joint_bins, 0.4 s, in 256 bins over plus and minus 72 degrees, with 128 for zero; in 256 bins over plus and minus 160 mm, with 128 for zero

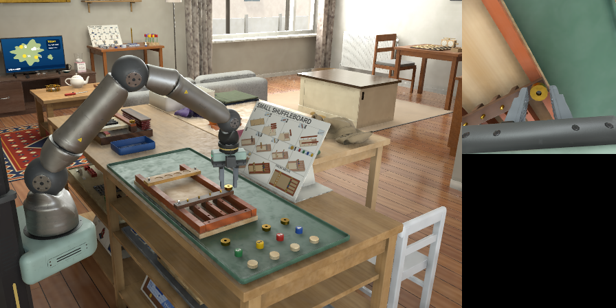R joints 43 36 19 91 -13 55 -69, 530 -274 82, 0 0 -100, 77 -64 0, 33. Torso joints 407. Base. Camera -558 -1156 693, 73 59 -34, 63 -78 0

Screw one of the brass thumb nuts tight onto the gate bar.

141 132 147 129 114 130 59 76 128 128 128 128
